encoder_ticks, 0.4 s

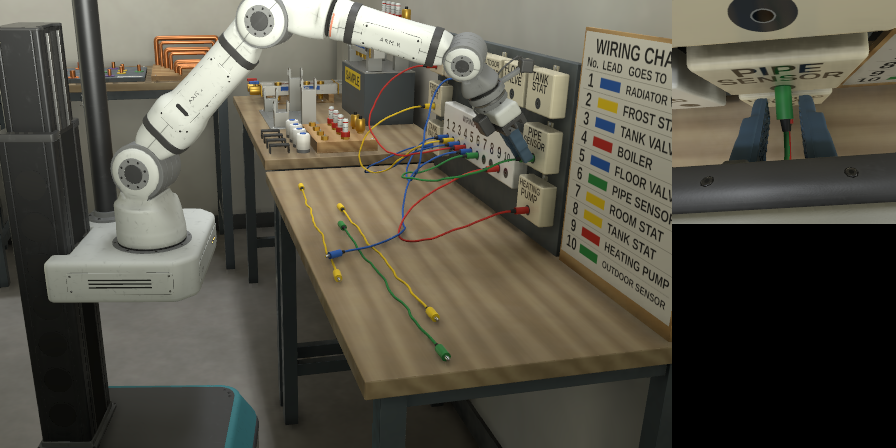R joints 13 36 68 20 45 -36, 803 -121 191, 56 12 -82, 20 -98 0, 23. Torso joints 333. Base. Camera 417 -1463 526, 2 94 -33, 100 -2 0
2200,2463,2825,2277,2558,1643,23,333,0,0,2048

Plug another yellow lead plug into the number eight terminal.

2215,2400,2878,2312,2592,1570,23,333,0,0,2048
